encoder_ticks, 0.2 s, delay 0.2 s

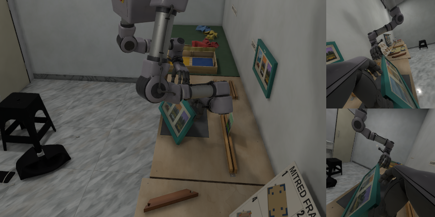R joints -25 12 106 73 -81 -72, 201 -136 161, -22 44 -87, 34 87 35, 73, tips 16 1 124, 24 89 125, 5 90 125, -15 90 122, -37 89 109. L joints -10 9 95 68 -100 -78, 241 143 161, -34 -35 -87, -7 93 -35, 72, tips 16 -2 124, 24 -90 125, 5 -89 125, -15 -89 122, -37 -89 109. Torso joints 718. Base. Camera -372 -1070 849, 34 78 -53, 92 -40 0
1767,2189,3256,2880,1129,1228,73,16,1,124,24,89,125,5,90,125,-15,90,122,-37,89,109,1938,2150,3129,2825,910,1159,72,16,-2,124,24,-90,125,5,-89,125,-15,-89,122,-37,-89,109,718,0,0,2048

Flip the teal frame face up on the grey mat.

1907,2165,3052,2887,1149,1102,58,19,30,123,24,89,126,5,89,125,-15,90,122,-37,90,109,2079,2108,2885,2784,971,1010,58,18,-30,123,24,-89,125,5,-89,125,-15,-89,122,-37,-89,109,719,0,0,2048
